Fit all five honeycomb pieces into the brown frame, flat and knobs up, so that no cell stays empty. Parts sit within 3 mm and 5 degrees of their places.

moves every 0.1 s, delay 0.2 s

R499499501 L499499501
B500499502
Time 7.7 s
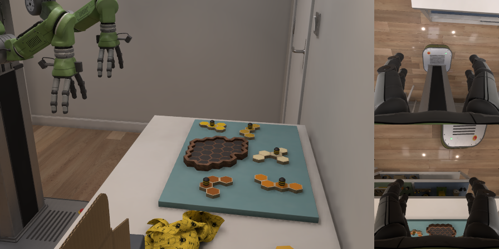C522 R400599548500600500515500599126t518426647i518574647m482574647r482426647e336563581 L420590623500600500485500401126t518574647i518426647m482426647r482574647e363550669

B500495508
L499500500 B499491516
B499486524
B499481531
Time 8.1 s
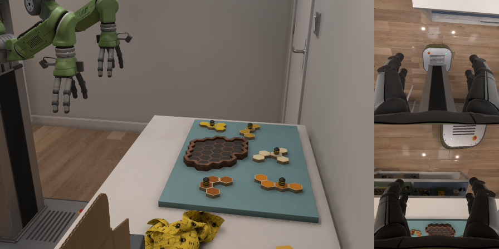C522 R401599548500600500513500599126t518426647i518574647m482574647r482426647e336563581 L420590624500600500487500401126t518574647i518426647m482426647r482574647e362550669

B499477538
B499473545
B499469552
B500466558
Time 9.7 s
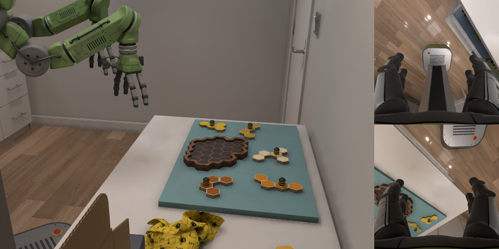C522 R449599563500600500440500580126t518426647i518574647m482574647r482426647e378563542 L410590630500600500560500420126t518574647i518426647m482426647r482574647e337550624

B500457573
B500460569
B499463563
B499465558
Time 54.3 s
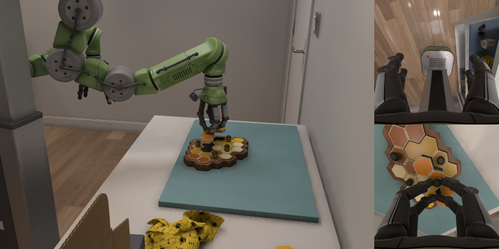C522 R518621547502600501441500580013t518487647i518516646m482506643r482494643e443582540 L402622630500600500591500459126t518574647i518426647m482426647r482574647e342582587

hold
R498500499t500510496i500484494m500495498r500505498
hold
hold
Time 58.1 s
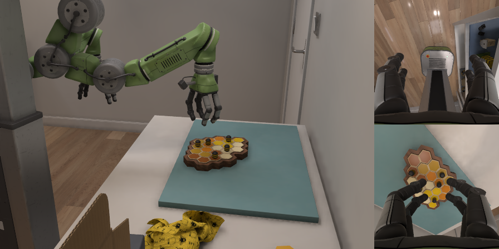C522 R509609538500600500441500581040t518472647i518528647m482527646r482473646e437575538 L402622630500600500591500459126t518574647i518426647m482426647r482574647e342583587

hold
hold
hold
hold
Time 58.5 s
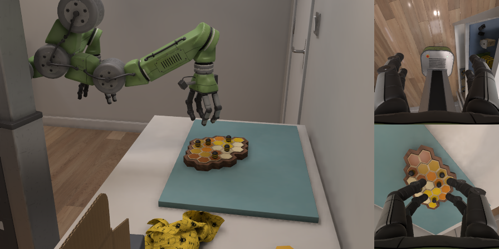C522 R509609538500600500441500581040t518472647i518528647m482527646r482473646e437575538 L402622630500600500591500459126t518574647i518426647m482426647r482574647e342583587

hold
hold
hold
hold
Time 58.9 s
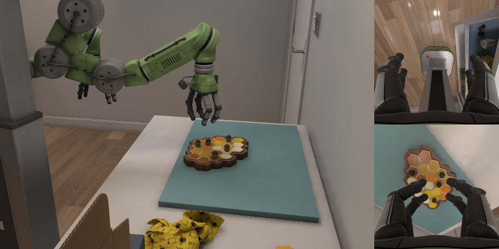C522 R509609538500600500441500581040t518472647i518528647m482527646r482473646e437575538 L402622630500600500591500459126t518574647i518426647m482426647r482574647e342583587

done
